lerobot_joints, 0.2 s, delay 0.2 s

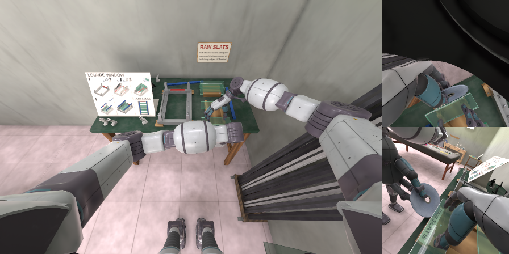R joints 74 37 -84 67 117 -71 -75, 672 -172 49, -20 0 -98, -11 99 2, 89, tips 24 2 153, 34 111 154, 10 111 153. L joints 56 10 -83 101 21 -96 -91, 557 -147 60, 89 8 -45, 45 3 89, 0, tips 16 -44 153, 34 -64 155, 6 -63 152. Torso joints 556. Base. Head 0 54. Camera 111 1 726, 58 0 -81, 0 -100 0
{"right_j1.pos": 73.6, "right_j2.pos": 37.1, "right_j3.pos": -83.8, "right_j4.pos": 66.8, "right_j5.pos": 116.5, "right_j6.pos": -71.0, "right_j7.pos": -75.3, "right_grip.pos": 74, "right_thumb_x.pos": 23.5, "right_thumb_y.pos": 2.0, "right_thumb_z.pos": 153.3, "right_index_x.pos": 33.6, "right_index_y.pos": 111.3, "right_index_z.pos": 154.5, "right_middle_x.pos": 9.8, "right_middle_y.pos": 110.6, "right_middle_z.pos": 153.0, "left_j1.pos": 56.3, "left_j2.pos": 9.5, "left_j3.pos": -83.4, "left_j4.pos": 100.6, "left_j5.pos": 21.3, "left_j6.pos": -96.2, "left_j7.pos": -91.4, "left_grip.pos": 0, "left_thumb_x.pos": 16.1, "left_thumb_y.pos": -43.6, "left_thumb_z.pos": 153.4, "left_index_x.pos": 34.0, "left_index_y.pos": -64.0, "left_index_z.pos": 154.7, "left_middle_x.pos": 6.2, "left_middle_y.pos": -63.2, "left_middle_z.pos": 152.2, "t1.pos": 556.0, "forward.pos": 0.0, "left.pos": 0.0, "turn_left.pos": 0.0, "pan.pos": 0.1, "tilt.pos": 54.5}

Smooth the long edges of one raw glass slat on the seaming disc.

{"right_j1.pos": 72.4, "right_j2.pos": 35.9, "right_j3.pos": -83.6, "right_j4.pos": 63.9, "right_j5.pos": 117.4, "right_j6.pos": -71.5, "right_j7.pos": -77.7, "right_grip.pos": 71, "right_thumb_x.pos": 15.5, "right_thumb_y.pos": 9.0, "right_thumb_z.pos": 153.2, "right_index_x.pos": 33.5, "right_index_y.pos": 110.8, "right_index_z.pos": 154.4, "right_middle_x.pos": 5.8, "right_middle_y.pos": 115.6, "right_middle_z.pos": 157.0, "left_j1.pos": 57.9, "left_j2.pos": 9.4, "left_j3.pos": -91.3, "left_j4.pos": 100.6, "left_j5.pos": 8.0, "left_j6.pos": -96.9, "left_j7.pos": -88.9, "left_grip.pos": 0, "left_thumb_x.pos": 17.7, "left_thumb_y.pos": -75.0, "left_thumb_z.pos": 141.4, "left_index_x.pos": 30.8, "left_index_y.pos": -51.8, "left_index_z.pos": 149.6, "left_middle_x.pos": 7.4, "left_middle_y.pos": -48.5, "left_middle_z.pos": 144.9, "t1.pos": 554.0, "forward.pos": -0.1, "left.pos": 0.0, "turn_left.pos": 0.0, "pan.pos": 0.1, "tilt.pos": 54.5}
